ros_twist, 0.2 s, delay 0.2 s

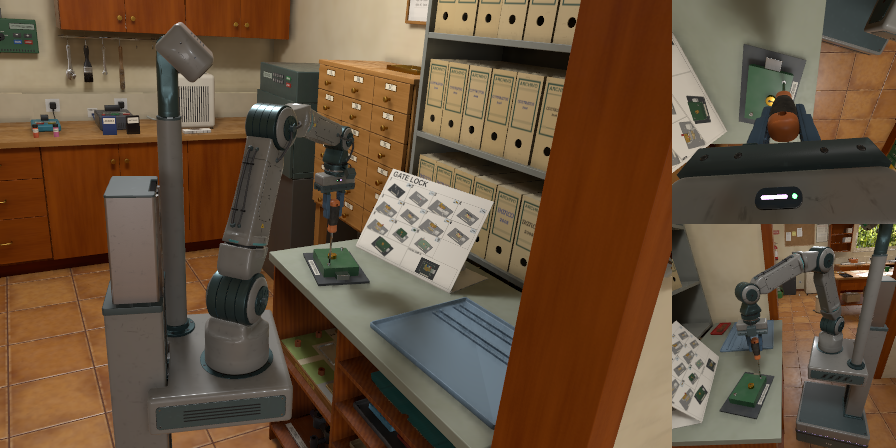R 367 389 210, 0 1 -100, -95 -32 0, 32. Base. Camera -33 -1118 750, 25 91 -35, 97 -24 7

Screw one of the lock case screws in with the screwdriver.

twist: {linear: {x: 0.001, y: -0.005, z: -0.002}, angular: {x: 0.00, y: -0.01, z: 2.21}}
gripper: {position: 0.022}
cmd_vel: {linear: {x: 0.000, y: 0.000}, angular: {z: 0.00}}
